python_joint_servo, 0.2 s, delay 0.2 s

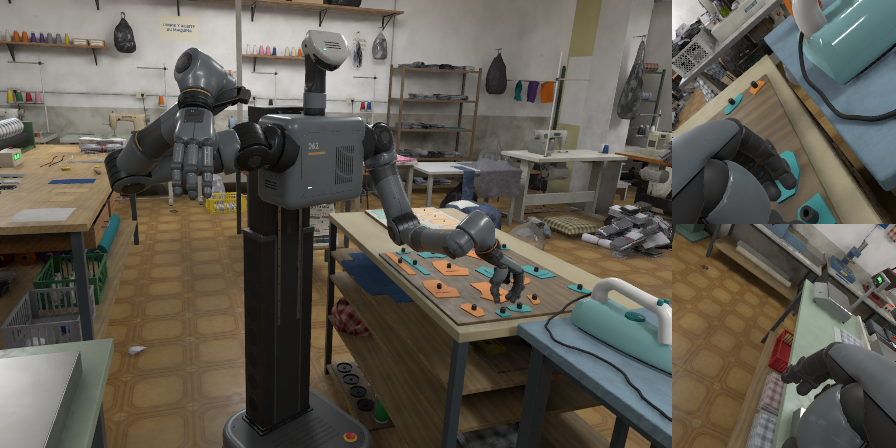R joints -37 69 73 139 77 -102 49, 331 -491 399, 0 0 -100, 82 -57 0, 96, tips 17 -13 122, 29 106 123, 6 107 125, -18 107 121. L joints 19 11 -22 93 -21 -106 86, 564 240 55, 0 0 -100, -38 -92 0, 28, tips 17 -25 123, 25 -69 125, 6 -69 124, -13 -40 67. Torso joints 711. Base. Camera 1131 -904 583, -70 65 -28, 67 74 4
right.servo_j([-0.650, 1.205, 1.274, 2.423, 1.336, -1.788, 0.856])
right.gripper.move(0.096)
right.move_thumb(0.017, -0.013, 0.122)
right.move_index(0.029, 0.106, 0.123)
right.move_middle(0.006, 0.107, 0.125)
right.move_ring(-0.018, 0.107, 0.121)
left.servo_j([0.330, 0.186, -0.386, 1.621, -0.359, -1.851, 1.497])
left.gripper.move(0.028)
left.move_thumb(0.017, -0.025, 0.123)
left.move_index(0.025, -0.069, 0.125)
left.move_middle(0.006, -0.069, 0.124)
left.move_ring(-0.013, -0.040, 0.067)
torso.move(0.711)
base.move(0.000, 0.000, 0.000)

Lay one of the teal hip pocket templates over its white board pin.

left.servo_j([0.326, 0.180, -0.393, 1.602, -0.355, -1.826, 1.499])
left.move_index(0.026, -0.069, 0.125)
left.move_ring(-0.013, -0.040, 0.066)
